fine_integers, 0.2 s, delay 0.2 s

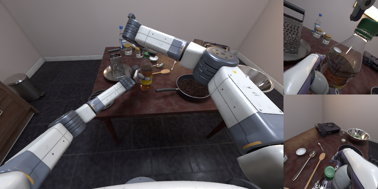R 740 -84 276, 49 11 -86, 21 -98 -1, 34, tips 15 13 124, 15 80 125, 6 43 74, -10 41 66, -21 39 60. L 740 -87 109, 30 -84 -45, -94 -33 0, 69, tips 15 -4 125, 21 -87 126, 4 -89 125, -13 -90 121, -28 -88 110. Base. Camera 128 -5 610, 66 -5 -75, -7 -100 0
73990,-8442,27626,-29605,-3050,-7967,3382,1543,1304,12394,1540,8045,12507,602,4328,7439,-988,4058,6576,-2142,3863,5988,74046,-8667,10916,18482,-13039,11314,6876,1531,-444,12461,2062,-8738,12628,416,-8903,12518,-1256,-8981,12129,-2810,-8797,10956,0,0,0

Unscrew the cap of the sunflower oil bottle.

73725,-8485,27557,-30210,-1493,-7478,3432,1534,1281,12435,1557,8088,12509,603,4329,7448,-990,4063,6535,-2120,3859,5994,74042,-8676,10909,18515,-13089,11323,5402,1524,-5837,10972,2032,-6920,12578,398,-7453,12334,-1187,-8149,12119,-2852,-8715,10946,1,6,-1
